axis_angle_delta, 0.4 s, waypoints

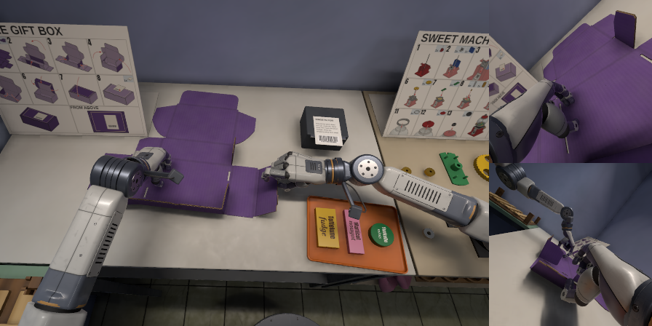R 543 -46 59, 25 61 -75, 28 69 66, 19, tips 16 25 103, 16 75 107, 6 44 74, -10 40 66, -21 39 60. L 675 219 16, 0 1 -100, -94 35 0, 34, tips 13 -24 123, 22 -72 124, 6 -73 124, -10 -41 65, -21 -39 58. Camera 314 118 631, 47 -18 -87, -31 -95 3

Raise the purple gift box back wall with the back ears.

right position: 0.5 0.2 -0.2; rotation: -0.89 0.44 0.13 2.3; gripper: 2.4; thumb: -0.3 -0.6 0.4; index: 0.0 0.0 0.0; middle: 0.0 0.0 0.0; ring: 0.0 0.0 0.0; little: 0.0 0.0 0.0
left position: -0.3 -0.1 -1.9; rotation: 0.24 0.95 -0.18 2.0; gripper: 4.0; thumb: 0.1 0.4 0.1; index: 0.1 -0.2 0.1; middle: 0.0 -0.1 0.1; ring: 0.0 0.0 -0.1; little: 0.1 0.0 -0.1
